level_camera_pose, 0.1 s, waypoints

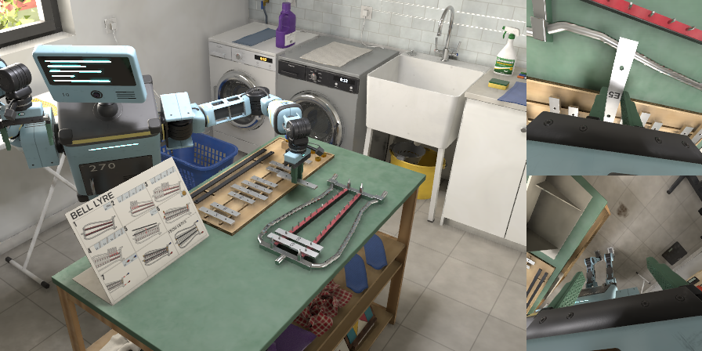R -703 759 1455, 0 100 0, -96 0 -29, 110. L 128 1057 1744, 1 100 0, -59 1 -81, 24. Base. Camera 1145, 0 51 86, 100 0 0
R324690614500600500404500471110 L532764686501600500441501419024 B500500500

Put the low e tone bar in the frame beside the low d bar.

L533764661500600499441500419000
